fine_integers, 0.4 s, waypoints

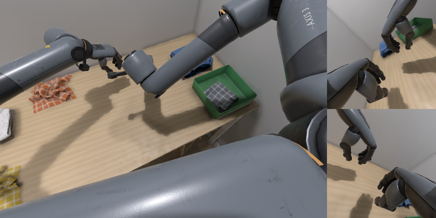R 528 -46 171, 8 -5 -100, 97 -24 9, 20, tips 17 28 124, 25 65 125, 6 65 125, -14 66 121. L 609 70 166, 5 -5 -100, -45 89 -7, 20, tips 17 -28 123, 25 -65 124, 6 -65 125, -14 -65 121. Base. Camera 112 -17 663, 44 -12 -89, -26 -96 0
52833,-4558,17066,24049,18857,495,2030,1681,2808,12381,2515,6506,12466,560,6471,12458,-1424,6557,12085,60905,6996,16563,-7175,30137,-919,2039,1678,-2824,12326,2518,-6528,12445,560,-6499,12472,-1423,-6541,12082,0,0,0

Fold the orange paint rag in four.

52833,-4551,17068,24047,18857,494,2022,1673,2819,12381,2509,6537,12447,560,6465,12461,-1453,6580,12049,60904,7009,16562,-7175,30137,-922,2077,1676,-2815,12359,2540,-6516,12457,560,-6578,12437,-1408,-6473,12093,0,0,174
